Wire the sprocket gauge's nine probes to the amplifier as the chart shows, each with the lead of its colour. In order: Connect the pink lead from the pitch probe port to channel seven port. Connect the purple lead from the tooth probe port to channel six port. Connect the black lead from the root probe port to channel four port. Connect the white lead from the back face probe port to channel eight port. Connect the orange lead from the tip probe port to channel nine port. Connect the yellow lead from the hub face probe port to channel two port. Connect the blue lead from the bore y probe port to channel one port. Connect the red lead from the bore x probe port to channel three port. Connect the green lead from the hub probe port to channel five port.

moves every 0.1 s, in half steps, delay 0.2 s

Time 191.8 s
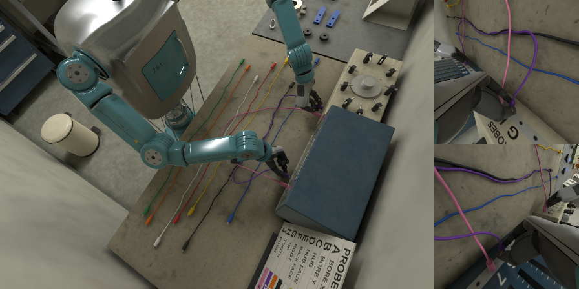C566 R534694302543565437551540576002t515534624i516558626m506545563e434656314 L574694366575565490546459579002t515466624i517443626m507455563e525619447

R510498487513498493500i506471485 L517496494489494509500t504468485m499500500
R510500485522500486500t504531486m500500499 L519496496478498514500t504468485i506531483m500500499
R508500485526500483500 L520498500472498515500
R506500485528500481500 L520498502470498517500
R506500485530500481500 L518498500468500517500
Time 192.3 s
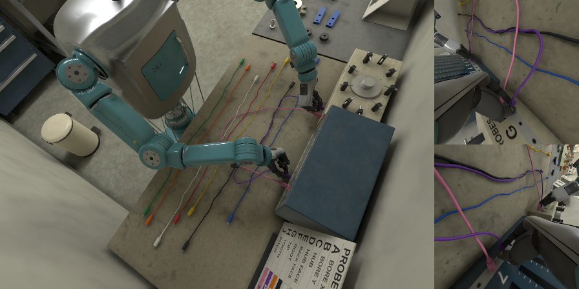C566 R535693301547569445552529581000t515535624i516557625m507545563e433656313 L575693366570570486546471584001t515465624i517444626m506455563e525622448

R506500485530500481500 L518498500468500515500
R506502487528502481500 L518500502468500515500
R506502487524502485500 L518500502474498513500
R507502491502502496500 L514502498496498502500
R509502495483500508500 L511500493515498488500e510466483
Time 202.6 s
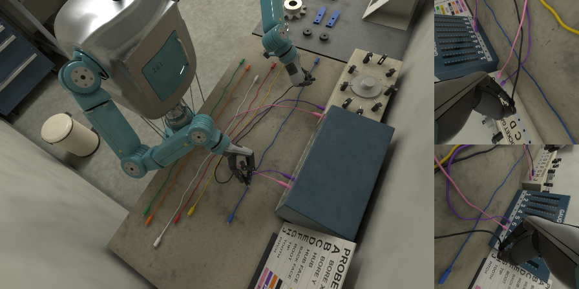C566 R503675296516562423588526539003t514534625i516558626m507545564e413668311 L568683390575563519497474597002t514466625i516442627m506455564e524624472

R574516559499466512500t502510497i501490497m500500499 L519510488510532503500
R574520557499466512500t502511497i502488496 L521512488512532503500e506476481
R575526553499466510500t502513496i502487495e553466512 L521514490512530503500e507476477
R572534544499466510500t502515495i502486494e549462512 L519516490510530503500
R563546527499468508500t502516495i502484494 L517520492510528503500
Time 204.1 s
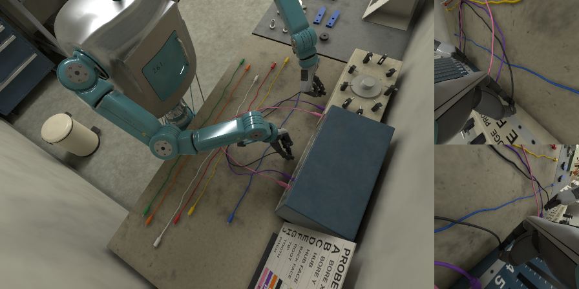C566 R541693318545565439547541579003t515534624i516558626m507545563e440655321 L579693383575566491546459579002t514466625i516442627m506455564e526620461

R511502491498504500500 L515500496497514494500
R515502492 L515500494496510496500
R513500493500502498500 L513500493498504498500t500490497i502512496
R509498495 L511500495
R506500497 L506500497
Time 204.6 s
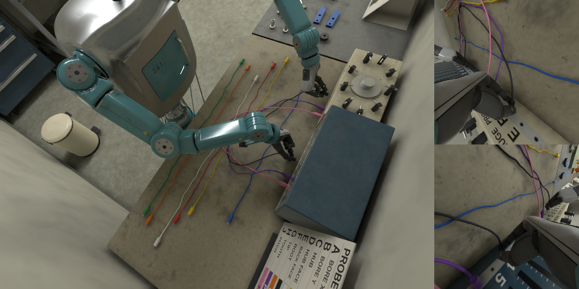C566 R543694317544565438548541577003t515534624i516558626m507545563e442654323 L582693381575564484550460577002t514466625i516442627m506455564e525623461

R504500496t500509498i501491497 L504500496t500488497i501512496
R504500496t500511497i501489496 Lt500486496i501513495
Rt500512496i502488495 Lt501485495i502515495m500500499
Rt500514495i502486495 Lt501483494i503517494
Rt501516495i503485495 Lt501482494i503518494
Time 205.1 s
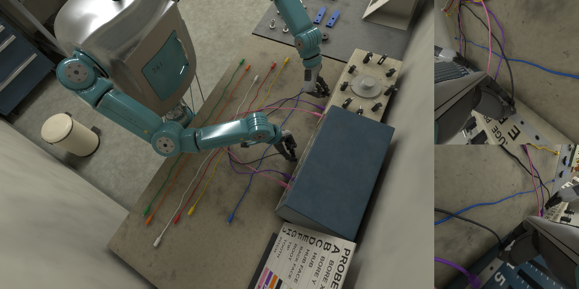C566 R543694316544565438549540577002t515534624i516557626m507545563e442653323 L583693381576564484550459577002t514466625i516443626m506455564e525623460

Lt501481493i503520492
Rt501519493i503481492 L504500498t502478492i504524490
R507500493t503528488i505472486 L509500495498500498500t504468486i507533483
R511500489500500498500t503531486i506470484 L513500493494498495500t504466484i507534482
R511498487511500491500i506469484 L515500496486498502500
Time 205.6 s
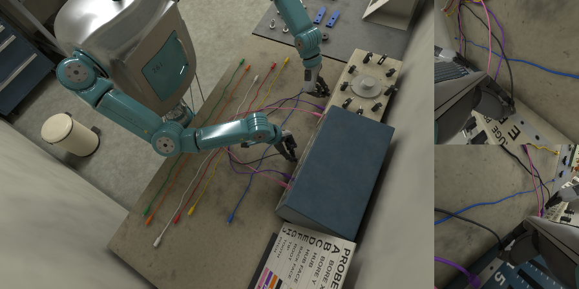C566 R544693316544565438549540577002t515534624i516557626m507545563e442653323 L583693381576564484550459577001t514465625i516443627m506455563e525623460

R510496483522500484500 L516498498477498511500t504466484i507534482
R508498483526500483500t503531485 L518498498472500517500
R508500483528500481500 L518498500470500517500
R510500483528500481500 L516500500468500517500
R508500483528500481500 L514500500468498515500
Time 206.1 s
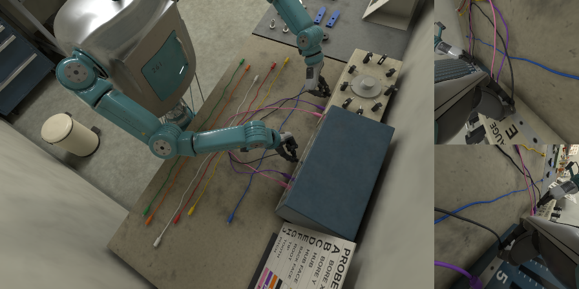C566 R544693316550569447551526582001t515535624i517557626m507545563e440655321 L584693381571566476551474582000t514465625i516443626m506455563e524629463

R508500483528500481500 L514500502470498515500
R508500485524502483500 L514500500474498513500
R511500487503502494500 L512500497496500502500
R511502493483500508500 L511500495515500488500e511472495
R511500493483500510500 L511498495515498488500
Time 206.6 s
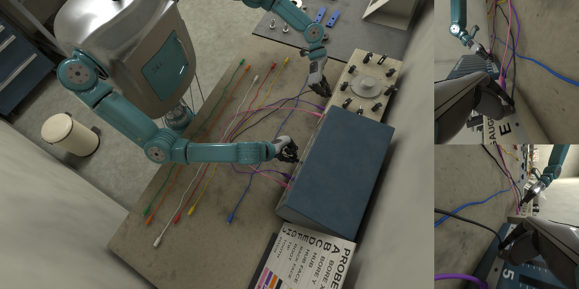C566 R545693315561571466553495585000t515536623i517557626m507545563e435659319 L585693381561568458553505585000t514464625i516443626m506455563e521640465

hold
R507500491496502500500t502530486
hold
hold
R504500496496500502500t501523491i504475489 L506498497504500496500t503474490i505527488
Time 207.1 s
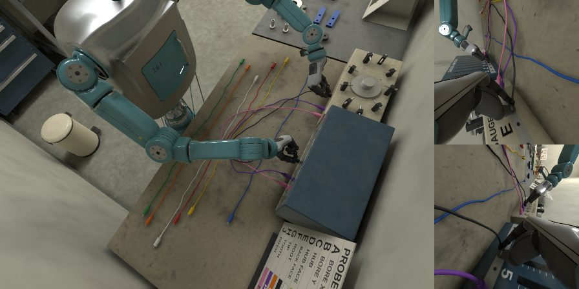C566 R545693315557571459553506585000t515536624i517557626m507545563e437658319 L585693380565567464553495585000t514464625i516443626m506455563e522637466

R502500498492500503500t500508498i501491497 L502500496509500493500t500491497i501510497
R502498498492502503500t500499500i500501500 L502500498507498495500t500501500i500499500
Lt500501500i500499500
Rt500499500i500502500 Lt500502500i500499500
Rt500498500i500501500 Lt500502500i500499500
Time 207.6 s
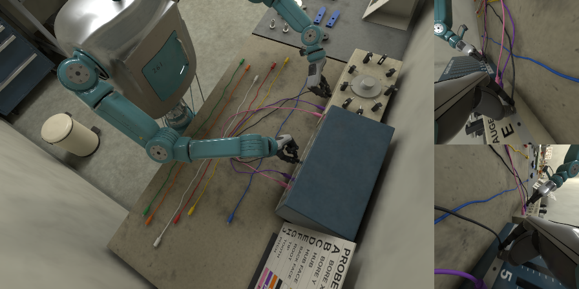C566 R545693315556570456553510584003t515534624i516559626m507545563e437657319 L585693380567567467552490585003t514466625i516441627m506455563e523634466

Rt500494500i500506499m500500502 Lt500505500i500495499m500500502
Ri499506499m500501504 Lt500506500i499492498m500499504
Rt500497500i499505499m500499507 Lt500503500i499493498m500500505
Ri499501500m500497506 Lt501501499i500497499m500502507
Rm499499506 Li500501500
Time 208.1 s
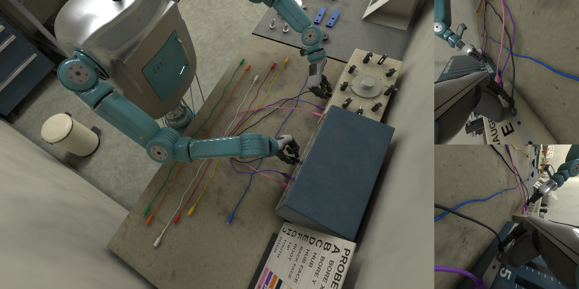C566 R545693314556570456554511584010t515529624i516564626m507545565e437657319 L585693380567567467552490585010t514471625i516437626m506455565e523634466

R498498502m499499504 L498496500m500500503
R487482509 L489482505m500500502
R475464511m500500502 L481466512m500500502
R459458504500508500500 L474466515500490500500m500500502
R448460494500518498500 L470472513500482500500m500500502
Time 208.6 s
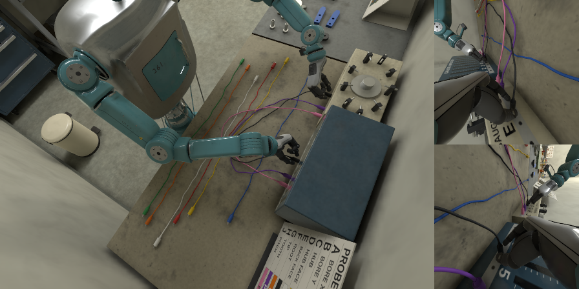C566 R543690315556570456553511584010t515529624i515565626m506543573e434659318 L584691381567567467552490585011t515472624i515435625m506456572e523631469

R443466488502522498500 L470478513498478500500
R449474484502520498500 L472486513498480502500
R457486485500516498500 L473494509498486504500
R463492486500514498500 L475498507498488504500
R463492486500512500500 L481496508498486502500
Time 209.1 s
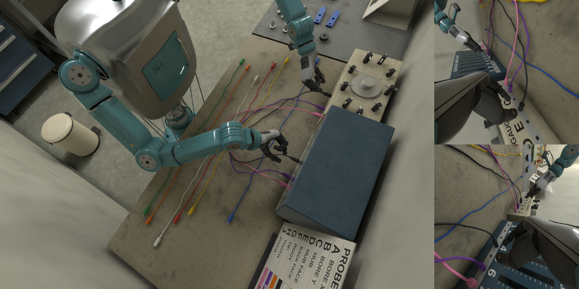C566 R530681313549570448566509575011t515529624i515565626m506543574e423664313 L576684385571566477539490592011t515472624i515435625m506457574e524617475

R458492483500514500500 L481494510498484500500
R436490475500522498500 L468494515498476500500
R416490462500530498500 L455492521498468500500
R404492457500532496500 L449490523496466500500
R402494455500534496500 L449492523496464500500
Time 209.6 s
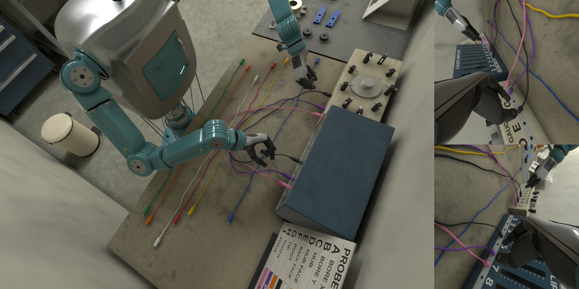C566 R515679307541569441577508563010t515529624i515565626m506543574e411669310 L569683388573567488522493597011t515472624i515435625m506457574e520628484

R403498453500534498500 L449496521496464500500
R405500451500534498500e425514502 L449498523496464500500
R405500451502534498500e427512506 L449498523496464500500
R405502449502534498500 L449500523496466500500
R405506447500534498500 L449502521496466500500
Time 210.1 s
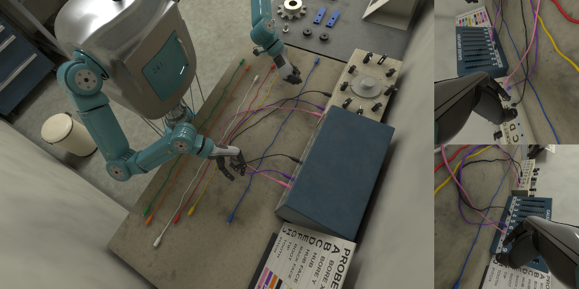C566 R488677295524569431593504536010t515529624i515565626m506543574e390673310 L555681396574567510490497599011t515472624i515435625m506457574e517635486

R407508447500534496500 L449504521498464500500e503524472
R407510445500536496500 L449504521498464500500e504524466
R410512444500536498500 L449506523498464500500
R412512444500534498500 L449508523498464502500
R412514442500534498500 L451510523498464502500
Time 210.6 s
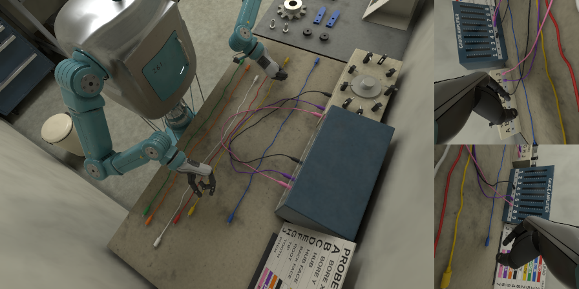C566 R465679282506569428600501509010t515529624i515565626m506543574e373673311 L542682401568567528461500592011t515472624i515435625m506457574e517641481

R412518440500534498500 L451512521498464500500
R418522441500532498500 L452514515498468500500
R439518453500524498500 L460510500496480500500e451584474
R463512470500516500500 L477508506498484500500e406624498
R474510477498512500500 L488510517502484500500e395612502
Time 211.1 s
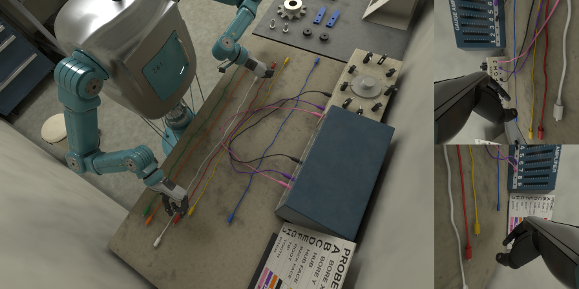C566 R438684265484570430597498476010t515529624i515565626m506543574e355670318 L527685407555569546433503574011t515472624i515435625m506457574e512656469

R474510479498512500500 L490510517502486498500e412580496
R474510479500512498500 L489508511500488498500e433554490
R473512475500512498500 L487510509500488498500e443540488
R462522460500518498500 L481518508498482500500e436540481
R452532446500524498500 L475530507498476500500e426542476
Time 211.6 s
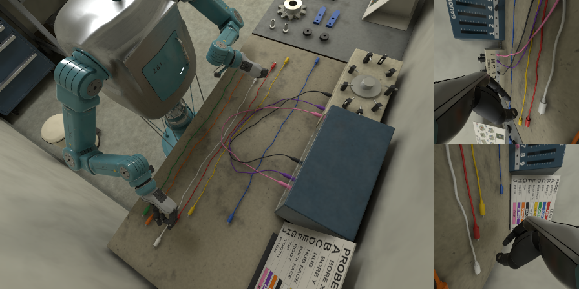C566 R431686259477570432594497465010t515529624i515565626m506543574e353671320 L523687410549570552425503566011t515472624i515435625m506457574e493675469

R459530451502522498500 L479528506500478500500e440530477
R476522467500514500500 L490520501500484498500e462516484
R490510483500508500500 L498512500e483508492
hold
R500500500
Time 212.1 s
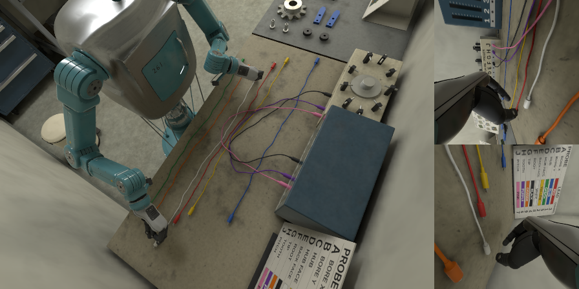C566 R421693248467571438587496450010t515529624i515565626m506543574e353672322 L518693412539570559414504551011t515472624i515435625m506457574e477684464

hold
hold
hold
R502516500498500500500 L498518500500500502500e479506504
R504532500 L496534500e461512508
R502542502 L496542500498502500500e454512511
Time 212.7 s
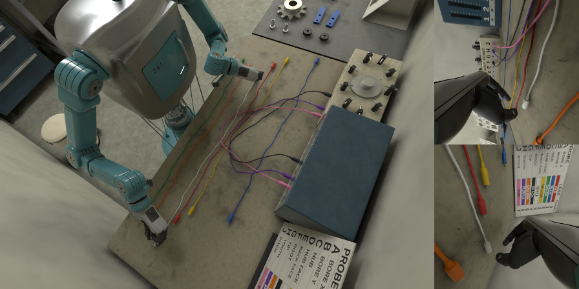C566 R421695248467571438586496449010t515529624i515565626m506543574e354672323 L518695412538571560414504551011t515472624i515435625m506457574e475684464

R502540500 L498540500e457512509
R500530500 L500530502e465508504
R500516500 L500518500e478504502
R500506500 Le488502499
hold
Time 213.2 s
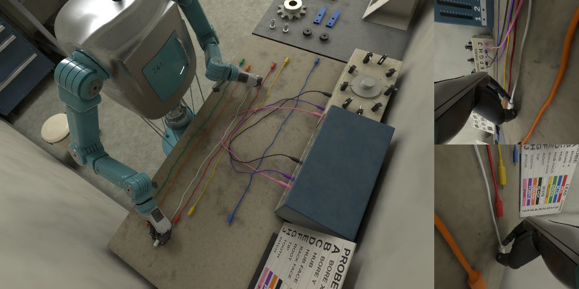C566 R421703248467571437586495449010t515529624i515565626m506543574e354674326 L518703412539571559414505551011t514472624i515435625m506457574e466687465

R500504500t501500501 Lt503497500i501504499
Rt502501501i500497500 Lt503491498i501510497m500500497
Rt501504501i500495500 Lt504485496i503515495
Rt501505500i500494500 Li502513496m500500497
Rt502506500i501494500 Lm500500497
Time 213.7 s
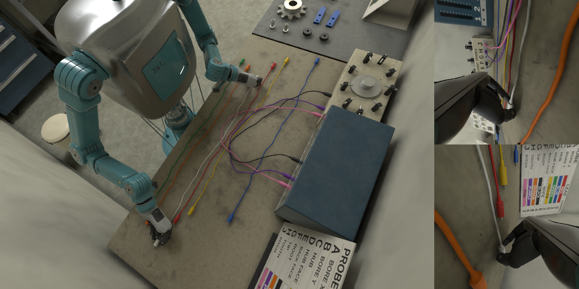C566 R421703248466570437586495449008t513530625i515563626m506543574e355675326 L518703412539571559414505551003t513466623i516441623m507457572e465687465

Rt502507500i501494500 Lm500500497
Rt502504500i501493500 Lm500500497
Rt502504498i501495498 Lt503491498i502510497m500500497
Rt503510496i502489495m500500498
Rt503516494i503484493m500500497 Lt503490498m500500497
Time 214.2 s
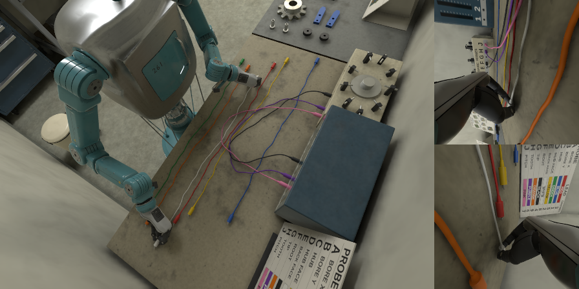C566 R421703248467570437586495449002t513534625i516559627m506543574e355675326 L518703412539571558414505551001t514465622i516441623m507456568e465687465

Rt503517495m500500497
R500502500m500500497 L500504502t502489497i501511497m500500497
R500492500i502484494m500500497 L500494500e492502495
R500478500t502515495m500500497 L500480500i502512496m500499498e489502491
R500466500t502513496i502486495m500500497 L500466500t502491497i502511496e490502485
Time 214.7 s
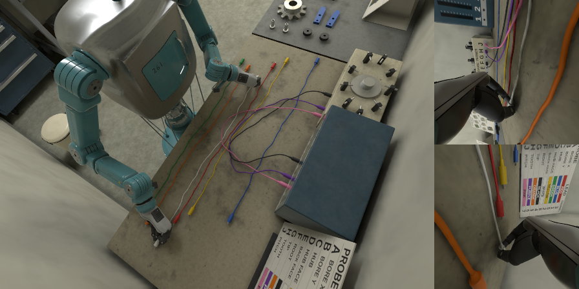C566 R421702248467571438586495449001t514535624i516558626m506544570e354674326 L518703412539571559414505551001t514465623i516442624m507456564e464687465

R500464500t501508497i501491497m500500497 L500462502t502495499i501506498m500499499e496502483
R500476500t501507498i501493498m500500497 L500476500t501497499i500504499e499500490
Rm500500497
Lm500500501
Rm500501498 Lt501495499
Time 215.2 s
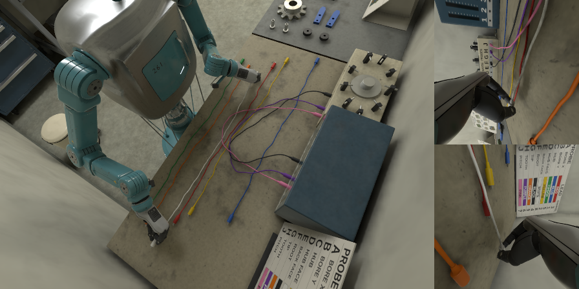C566 R421696248467571438586495449002t514534624i516558626m506544565e354673324 L518696412539571559414505551003t514466623i516441625m507455562e463688462

hold
hold
hold
R506480503500494502500 L502486500504508500500
R513460510499484506500 L506472501506516503500
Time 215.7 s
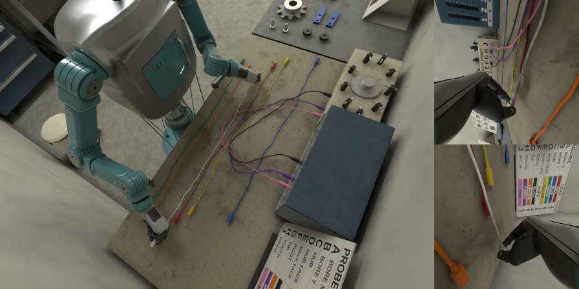C566 R421696248467571438586495449002t514534624i516558626m506545564e354673324 L518696412539571559414505551003t514466624i516441625m507455563e463688462

R532446520497474510500 L517462496508526503500
R553444530497468512500 L527456493510532503500e526496503
R570450538499466512500 L539458490512536503500e522496498
R576460541499464512500 L548464487512536503500t500494499i501506498
R580470543499464512500i502492497 L552472486512536503500t500493498i501508497
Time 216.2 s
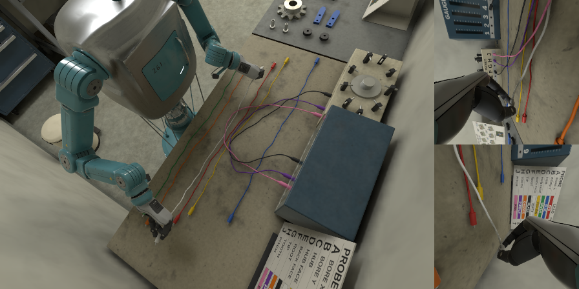C566 R430684253475567430595501467002t514534624i516558626m506545564e353668316 L522687411549568554427499568003t514466624i516441625m507455563e467687463

R581478545499464510500 L554478486512536503500t500491498i501510497
R584484544499464510500t501509497 L556484484512536503500t501490497i502511497
R584486544497464512500t501510497i501491497 L558486484510536503500t501488496i502512496
R584490544497464512500t501512496i501489496m500500499 L560490485510536503500t502487495i502513495m500500499
R586494544499462512500t501510497i501490497 L560494487510536503500
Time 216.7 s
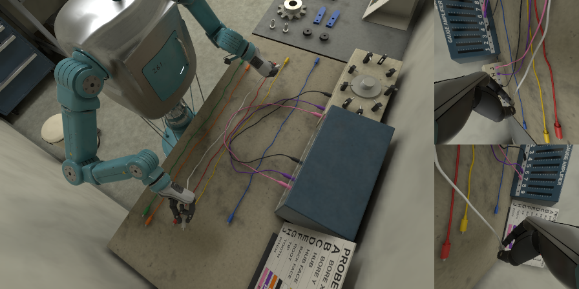C566 R455677265494563423599513503002t514534624i517558625m506545564e367663303 L539680406565564541457487589002t513466624i516442625m507455563e482682466

R586496542499462510500t501508498i501492498e572504490 L558496484512536503500t502486496i502514495
R586498542499464510500t501510497i501490497 L558498484512538503500
R586502542499464510500t502511497i502488496 L560502485510538503500
R586504540499464512500t502513496i502487495 L560504485510536503500
R586506538499464512500t502515495i502486495 L558506484512536503500
